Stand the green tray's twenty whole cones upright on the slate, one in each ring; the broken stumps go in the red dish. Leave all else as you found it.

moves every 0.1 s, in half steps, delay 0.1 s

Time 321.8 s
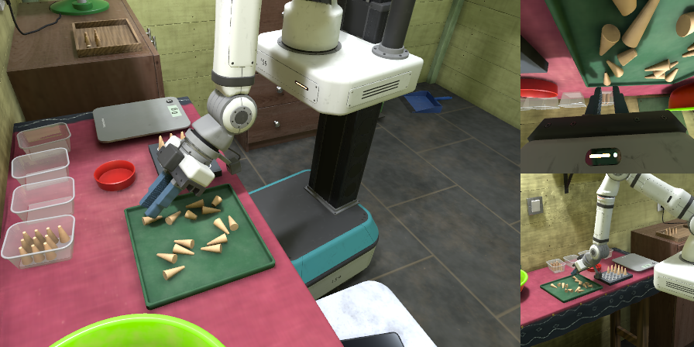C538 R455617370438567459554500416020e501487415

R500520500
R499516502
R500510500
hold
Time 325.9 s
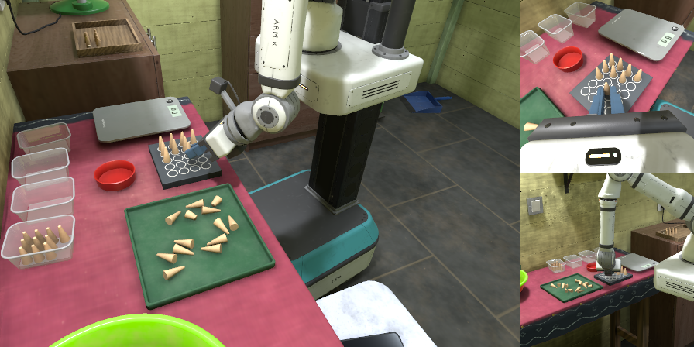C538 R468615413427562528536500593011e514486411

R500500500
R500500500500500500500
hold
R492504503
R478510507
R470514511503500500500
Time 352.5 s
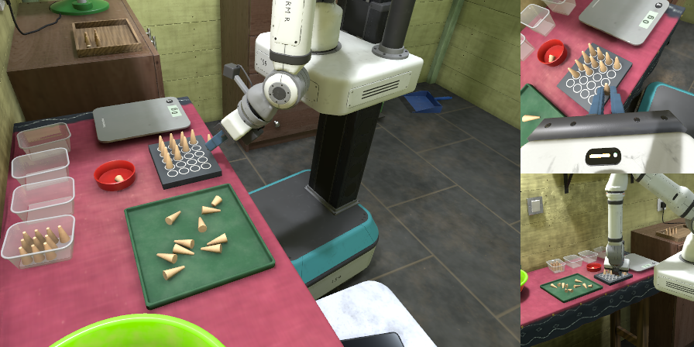C538 R478615421434571525541506591011e518478416

R491504516515490513500
hold
hold
hold
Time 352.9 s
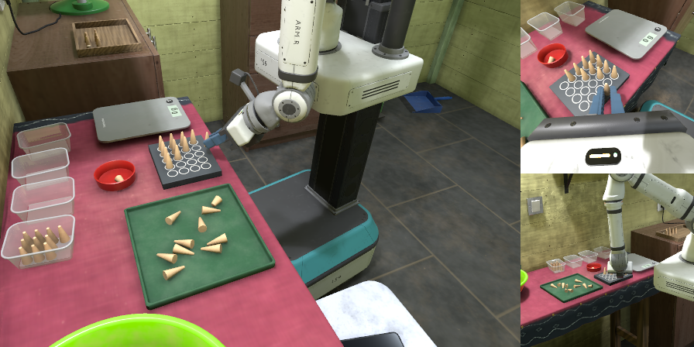C538 R476615424427563527534500594011e520485410

R486506507501500498500
R474512512503500500500
R467516514503500500500
R472514511
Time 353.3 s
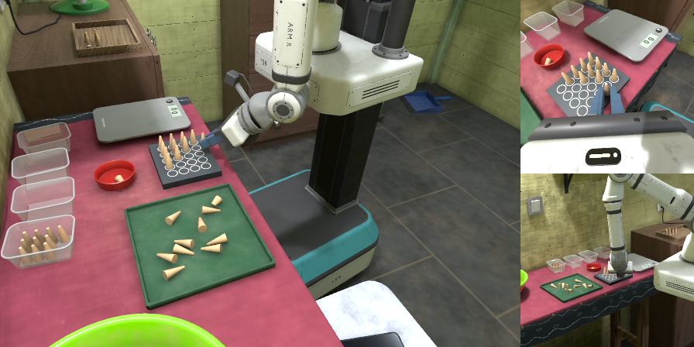C538 R472617425427562528534499594011e515487410

R481510507
R489508504
R496506502
R499504502500500500509
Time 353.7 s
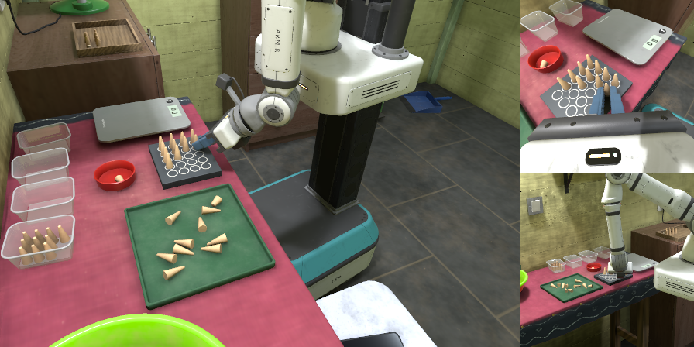C538 R470619426427562528534498594011e512489410

hold
hold
R500500500
R501498498
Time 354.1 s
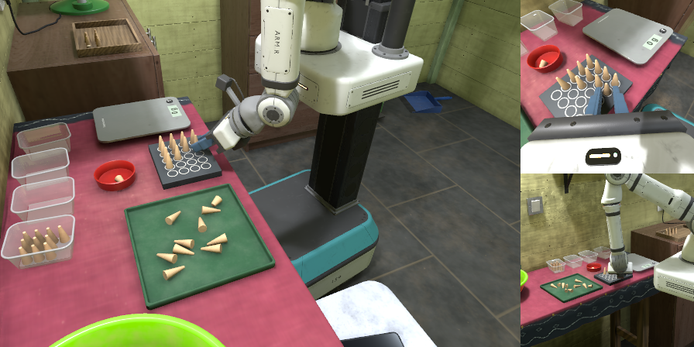C538 R469619426427562528534498594020e512490409

R508490497
R516482493
R519482487495502496500
R515486476488504492500
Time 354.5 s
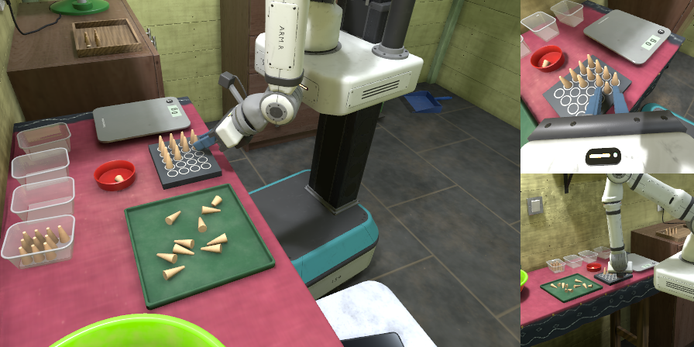C538 R472617425427563528534499594020e514488410

R512490455470518480500
R514490431452532467500
R514490415438542455500
R514494409435542450500
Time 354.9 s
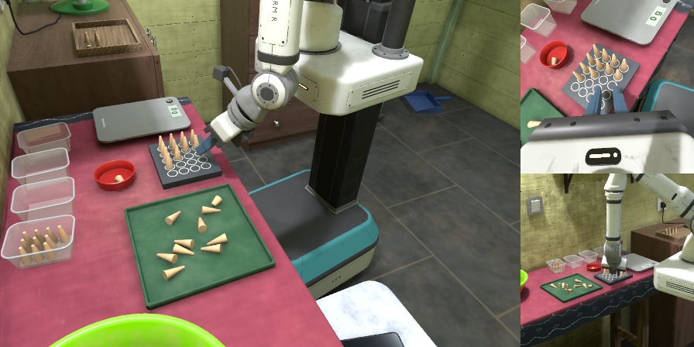C538 R474615415442579520549514586020e514479417

R511496407433538446500
R509496406435532444500
R509498406436522443500
R511500407437516444500
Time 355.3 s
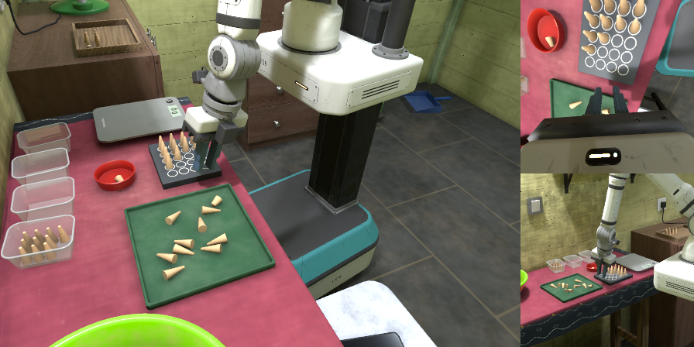C538 R477614396478597490575523561020e505469429

R510502408439516445500
R508504407439520445500
R509508413442524445500
R508510423445526448500
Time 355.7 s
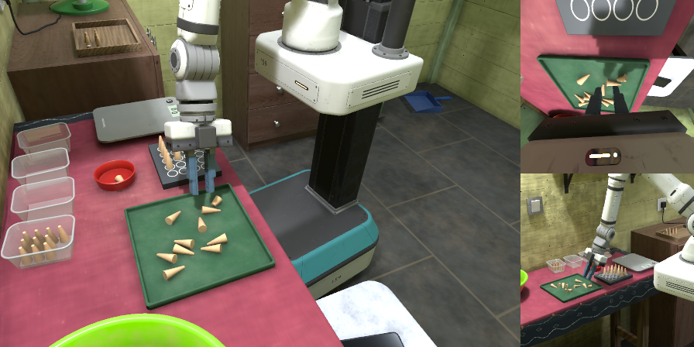C538 R479614378509587451589514543020e493474431

R504510446457522461500
R503512469471514475500
R503510487486506488500
hold
